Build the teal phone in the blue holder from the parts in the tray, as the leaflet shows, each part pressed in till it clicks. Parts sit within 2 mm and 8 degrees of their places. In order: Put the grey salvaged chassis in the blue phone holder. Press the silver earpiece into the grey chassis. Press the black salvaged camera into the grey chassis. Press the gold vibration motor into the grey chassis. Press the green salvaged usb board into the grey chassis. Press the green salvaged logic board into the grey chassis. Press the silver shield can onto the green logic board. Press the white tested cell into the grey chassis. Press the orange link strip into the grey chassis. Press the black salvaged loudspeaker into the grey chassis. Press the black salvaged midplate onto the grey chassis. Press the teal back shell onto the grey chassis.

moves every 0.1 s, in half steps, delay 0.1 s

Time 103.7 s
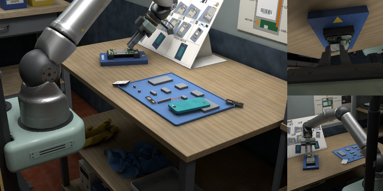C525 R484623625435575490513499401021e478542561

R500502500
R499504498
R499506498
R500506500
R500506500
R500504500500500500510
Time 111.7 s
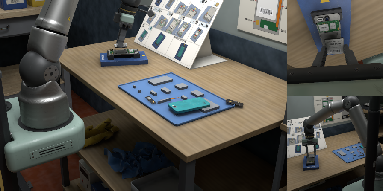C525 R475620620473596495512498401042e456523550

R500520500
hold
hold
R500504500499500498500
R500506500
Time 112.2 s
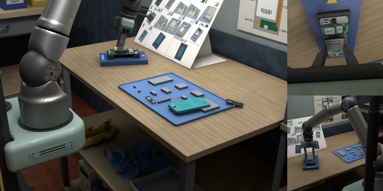C525 R475624622473596496513499401042e457524552

R500506500
R500506500
hold
R500502500500498500510
R500502500500498500507
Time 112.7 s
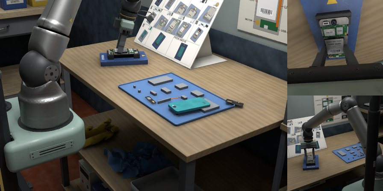C525 R475626622474596495513499401042e458525553

R500500500
hold
hold
R500492500
R500486500500500500492
R497490499
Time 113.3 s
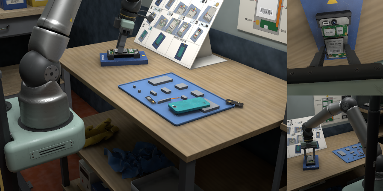C525 R475625622474596495514499401049e457524553

R495498498500500500492
R496500500
R498500501500500500492
hold
R500500500500500500492
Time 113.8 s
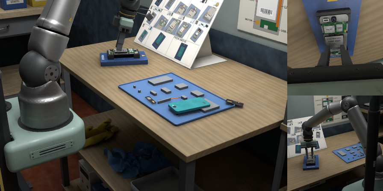C525 R474624622474596495514499401025e457524552

hold
R500500500500500500497
hold
R500504500
R500508500
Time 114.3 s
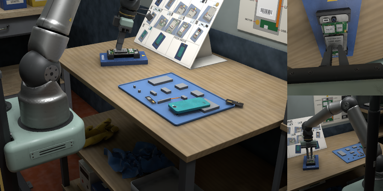C525 R474624622474596495514499401014e457524552

R500512500
R500512500
R500514500
R500518500
hold
hold
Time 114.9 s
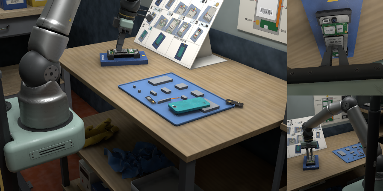C525 R474625622474596496514500401014e457524553

R501496497
R503478492500496500540
R516468464504486499540
R532472434507476497540
R545482413509466496528
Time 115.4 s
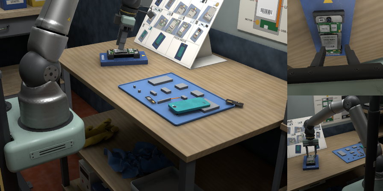C525 R476621616475597496522501402056e456522549

R548490404510456494500
R551494400512450493500
R551496400512446493500
R551498400510440494500
R549498401510438492500
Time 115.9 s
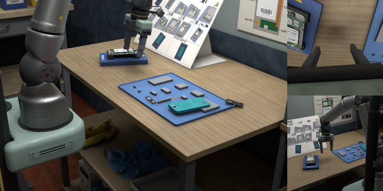C525 R490618589482598497563509423075e451515533

R549500401510438492500
R551500400510436492500
R550500398508436493500
R551502400507436491500
R551506400505440491500
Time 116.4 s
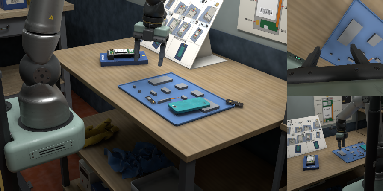C525 R504618561491600499596509474075e445511522

R549508401503444492500
R547516406503450492500
R543528412502456493500
R535538430500466494500
R524544452500474496500
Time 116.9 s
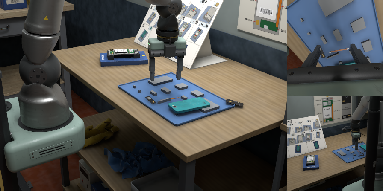C525 R517623535498600500598502521075e447511516

R514542475501484497500
R505536491499492498500
R500520500
R498506501
hold
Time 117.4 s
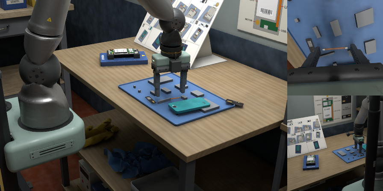C525 R519632531500600500595500532075e454513515

R500500500
R501502502
R501510502
R500516500
R500516500
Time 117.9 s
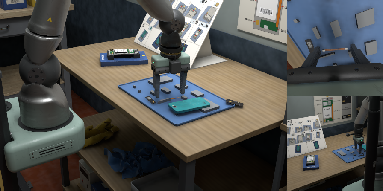C525 R519634531500600500595500532075e454513515

R500512500
R500508500
R500504500
R500502500
R500502500500500500496
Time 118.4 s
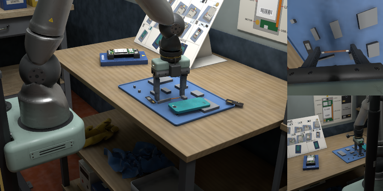C525 R519636531500600500595500532074e456514515

hold
R500502500500500500496
hold
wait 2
R500482500500500500496
R497460503
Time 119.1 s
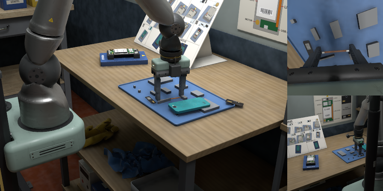C525 R519636531500600500595500532069e456514515

R488444520500502500500
R480440542
R468448566500504500500
R458462585500504500500
R453478594500506500500
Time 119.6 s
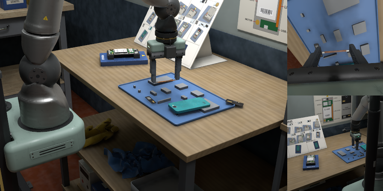C525 R515622540501600500595500530069e445511516

R454490596501506502500
R453496598501506502500
R453500598500506500500
R453500598502506499500
R453500598503506501500
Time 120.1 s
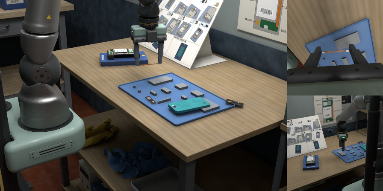C525 R502619567500600499597500524069e442511521

R452500596501508502500
R453502598500508500500e524510529
R453502598500506500500e528512532
R452500596500506500500
R451500594502504499500
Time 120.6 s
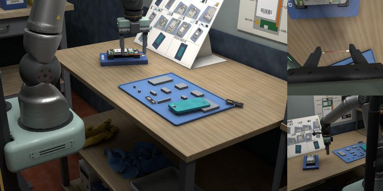C525 R489619594500600499598500518069e447513529

R455502589502504499500
R464508577
R472514560501502502500
R485522532
R497528508
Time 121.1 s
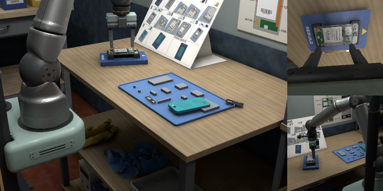C525 R477621616500600499599500514069e453518542

R500520500
hold
hold
hold
R500504500497500499500
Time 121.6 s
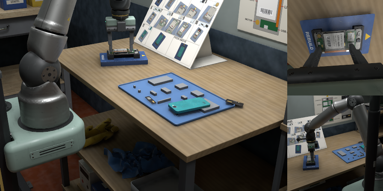C525 R477625618500600500599500514069e454519544

R500506500493502498500
R500506500
hold
R501502497
R500502500500500500510
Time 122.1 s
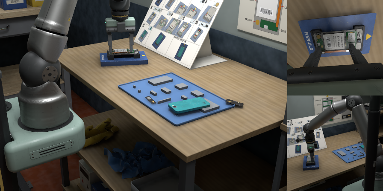C525 R477626617501600497599500513069e455520545

R500502500500500500506
hold
hold
R500500500
R500496500
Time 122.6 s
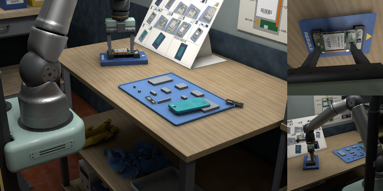C525 R477626617501600497599500513075e455520545

R501490497500500500496
R501492487
R504498477500500500496
R504500483
R500500494500500500496
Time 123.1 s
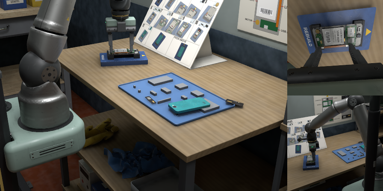C525 R477625614501600497599500513067e453519543

hold
R500500500500500500496
hold
R500500500500500500496
hold
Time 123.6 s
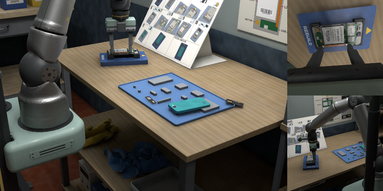C525 R477625614501600497599500513055e453518542

R500500500500500500496
hold
hold
R500504500
R500508500
R500512500
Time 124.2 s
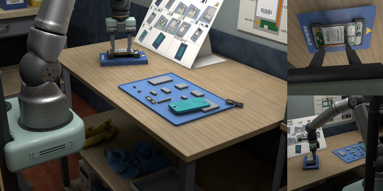C525 R477625614501600497599500513051e453519543

R500510500
R500512500
R500514500
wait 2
R500494500500502500500
R502476495500508500500
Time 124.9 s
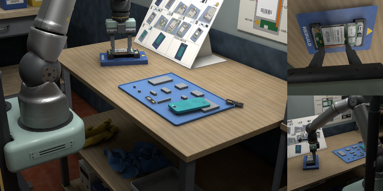C525 R477626614501600497599500513051e454519543

R510466466504524500500
R520470436508542503500
R526482419512556508500
R526490414513566510474
R525494415511572513500
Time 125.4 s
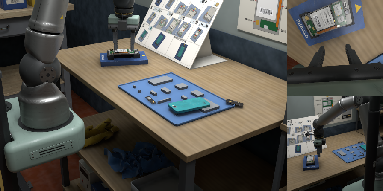C525 R481619602497600503599503483051e446513532

R523496422510572515500
R523498427511570517500
R521498429509570518500
R522498431506570521500
R521500434505568524500
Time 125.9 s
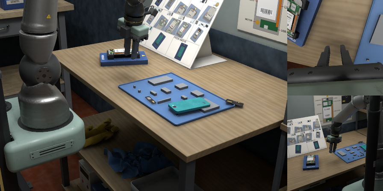C525 R488618580490598519563520425025e437510520

R521500434506568526500
R521498434505568528500
R521498434503566529500
R521500434502566532500
R520502432501564534500
